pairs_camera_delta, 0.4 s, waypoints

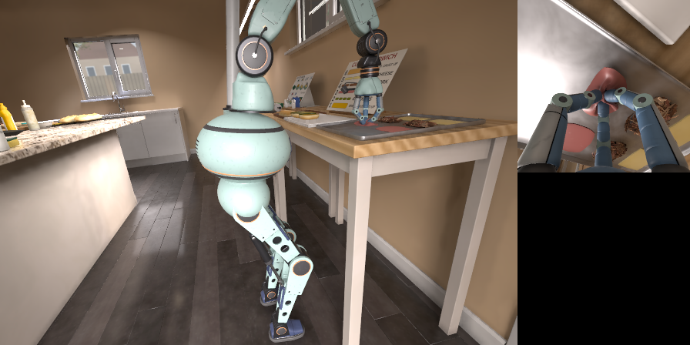R 393 -187 844, 9 94 33, 97 -15 17, 5, tips 0 -11 144, 9 5 143, -9 5 144. Base. Camera 1028, -9 -94 -32

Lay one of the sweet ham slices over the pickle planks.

position x=-2 y=-28 z=-7 rotation rx=+0.0 ry=+0.0 rz=-0.2 grip=-5 thumb thumb_x=+0 thumb_y=+8 thumb_z=-4 index index_x=-10 index_y=-6 index_z=-6 middle middle_x=+11 middle_y=-7 middle_z=-7 | base forward=+0 left=+0 turn_left=+0.0
